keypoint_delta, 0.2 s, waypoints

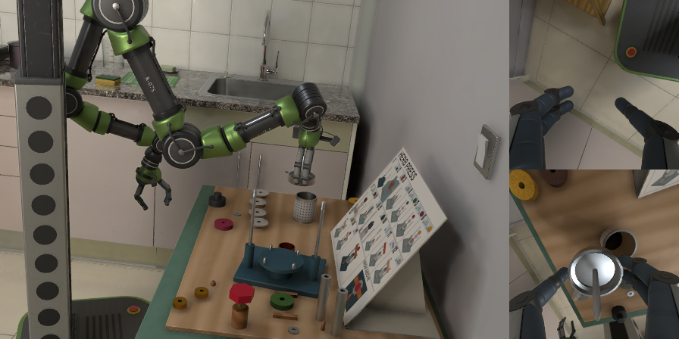R 190 556 1470, 0 100 -1, -28 -1 -96, 70, tips 0 -44 145, 12 42 147, -12 45 147. L -281 860 1853, 23 97 8, -92 25 -30, 59, tips 0 39 145, 12 -37 146, -12 -37 146. Base. Camera 1500, 3 35 94, 100 -9 0

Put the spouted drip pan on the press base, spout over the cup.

R490487437504499481491499518t500518498i500486499m500484499 L500500500496501499504499501t500500500i500500500m500500500 B500500500
